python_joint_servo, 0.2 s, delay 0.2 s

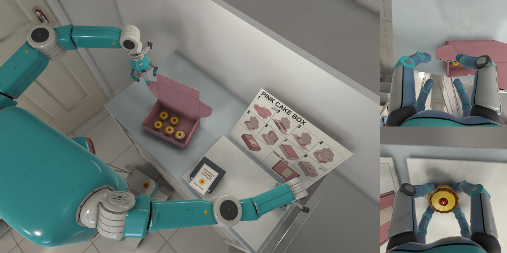R joints 43 64 -41 23 80 -71 -161, 419 -742 876, 4 -10 -99, -57 82 -10, 46, tips 0 -30 122, 29 0 122, 0 29 122, -30 0 122. L joints 97 25 -80 64 -76 83 18, 531 25 1090, 0 -11 -99, 77 -63 7, 61, tips 0 37 123, 37 0 123, 0 -37 123, -37 0 123. Torso joints 523. Base. Camera 115 -464 1886, 36 22 -91, 53 -85 0
right.servo_j([0.745, 1.115, -0.712, 0.408, 1.389, -1.239, -2.809])
right.gripper.move(0.046)
right.move_thumb(0.000, -0.030, 0.122)
right.move_index(0.029, 0.000, 0.122)
right.move_middle(0.000, 0.029, 0.122)
right.move_ring(-0.030, 0.000, 0.122)
left.servo_j([1.699, 0.437, -1.401, 1.116, -1.328, 1.442, 0.314])
left.gripper.move(0.061)
left.move_thumb(0.000, 0.037, 0.123)
left.move_index(0.037, 0.000, 0.123)
left.move_middle(0.000, -0.037, 0.123)
left.move_ring(-0.037, 0.000, 0.123)
torso.move(0.523)
base.move(0.000, 0.000, 0.000)

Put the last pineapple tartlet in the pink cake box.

right.servo_j([0.716, 1.183, -0.699, 0.536, 1.393, -1.280, -2.742])
right.gripper.move(0.032)
right.move_thumb(0.000, -0.024, 0.120)
right.move_index(0.019, 0.000, 0.119)
right.move_middle(0.000, 0.019, 0.119)
right.move_ring(-0.020, 0.000, 0.119)
left.servo_j([1.699, 0.439, -1.401, 1.119, -1.328, 1.442, 0.315])
left.move_index(0.038, 0.000, 0.123)
